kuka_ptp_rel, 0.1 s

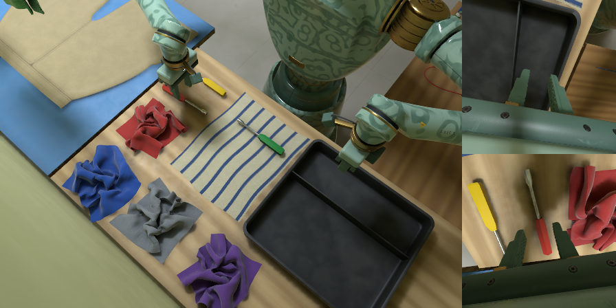R joints 90 44 -80 112 118 -113 10, 485 -179 64, 0 2 -100, 100 7 1, 43. L joints 116 72 -94 127 136 -116 4, 415 308 150, -1 1 -100, -100 1 1, 30. Torso joints 214. Base. Camera 856 304 933, -32 -26 -91, -65 76 1

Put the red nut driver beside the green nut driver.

R: PTP_REL {A1 -0.64, A2 0.82, A3 0.24, A4 -0.02, A5 -0.59, A6 0.38, A7 -1.07}
L: PTP_REL {A1 0.04, A2 -0.06, A3 -0.01, A4 0.03, A5 0.03, A6 -0.02, A7 0.10}
